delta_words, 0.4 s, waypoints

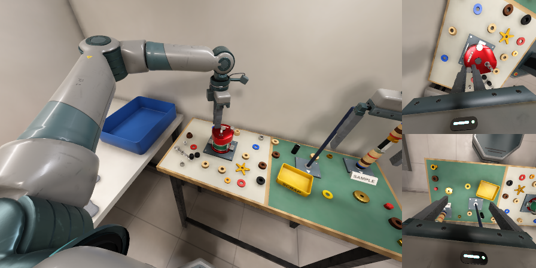R 455 326 283, 0 100 0, -90 0 44, 128. L 67 416 521, 1 100 0, 17 0 -99, 18. Base. Camera 1319, 0 68 74, 100 0 0

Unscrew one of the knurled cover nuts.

R right 0 L right 0 tipnear 1 ccw 62 close 18 B500500500
